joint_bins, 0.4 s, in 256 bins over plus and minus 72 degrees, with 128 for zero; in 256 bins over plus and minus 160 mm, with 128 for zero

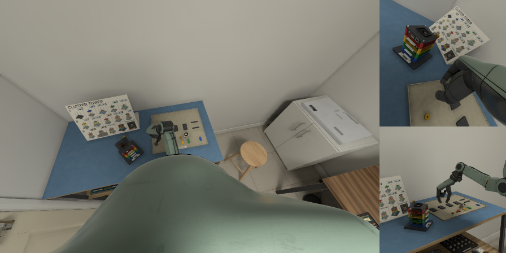R joints -5 4 102 24 -78 -41, 553 143 115, 0 0 -100, 68 73 0, 12, tips 19 34 149, 20 78 151, 8 53 90, -13 48 79. Torso joints 826. Base. Camera 97 -14 941, 52 -11 -85, -20 -98 0

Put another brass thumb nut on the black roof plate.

146 129 113 142 123 90 27 128 128 128 128 128 128 128 128 128 128 128 128 128 128 128 128
